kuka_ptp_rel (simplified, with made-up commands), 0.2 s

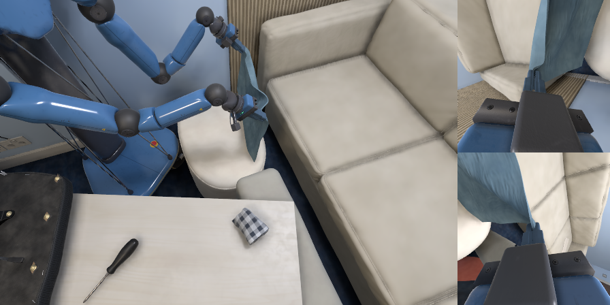R joints -38 47 61 -4 -59 -81, 693 251 739, 62 42 -66, 59 30 75, 3. L joints 49 14 122 13 -95 -112, 454 572 745, 59 34 -73, -71 -22 -67, 3. Torso joints 384. Camera 873 -328 1497, -26 43 -86, 89 45 -4

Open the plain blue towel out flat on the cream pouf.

R: PTP_REL {A1 0.30, A2 1.90, A3 -3.30, A4 0.55, A5 4.73, A6 -3.28}
R: GRIP(0.0)
L: PTP_REL {A1 2.56, A2 2.94, A3 -3.97, A4 0.67, A5 3.54, A6 -8.37}
L: GRIP(0.3)
